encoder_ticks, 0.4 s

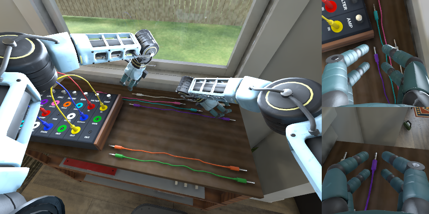R joints 97 -1 -130 59 -100 104 49, 565 -198 85, 11 -83 -54, -99 -13 0, 21, tips 19 -19 131, 19 19 131, -19 18 131, -19 -18 131. L joints 108 26 -113 75 -95 95 31, 582 240 155, 12 45 -88, 97 -25 0, 21, tips 19 19 131, 19 -19 131, -19 -19 131, -19 19 131. Torso joints 598. Base. Camera 132 15 536, 66 12 -75, 18 -98 0
3150,2031,572,2714,910,3226,2601,21,19,-19,131,19,19,131,-19,18,131,-19,-18,131,3274,2339,763,2902,972,3124,2406,21,19,19,131,19,-19,131,-19,-19,131,-19,19,131,598,0,0,2048

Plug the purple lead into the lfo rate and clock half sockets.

2967,1938,507,2438,800,3244,2533,21,19,-18,131,19,19,131,-19,18,131,-19,-18,131,3274,2340,763,2902,972,3124,2406,21,19,18,131,19,-18,131,-19,-18,131,-19,18,131,598,0,0,2048
